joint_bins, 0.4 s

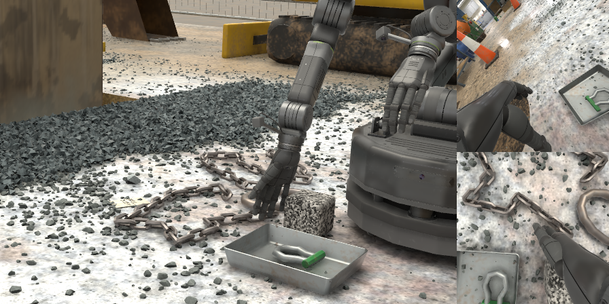R joints 9 22 -14 63 20 -23 128, 318 -319 86, 52 50 -69, -26 -68 -69, 29, tips 55 104 74, 27 143 97, 4 154 102, -17 145 98, -39 121 88. L joints 4 -7 -42 110 -45 -65 40, 368 -30 343, 0 0 -100, -100 0 0, 96, tips 15 12 123, 21 -106 124, 4 -106 125, -13 -107 122, -28 -104 102. Torso joints 9. Camera 1733 432 621, -82 -52 -25, -55 83 5

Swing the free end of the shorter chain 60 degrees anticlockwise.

119 141 113 129 132 124 109 79 128 128 128 128 128 128 128 128 127 128 128 128 128 128 128 128 128 128 128 128 128 128 255 128 128 128 128 128 128 128 128 128 128 128 128 128 128 128 128
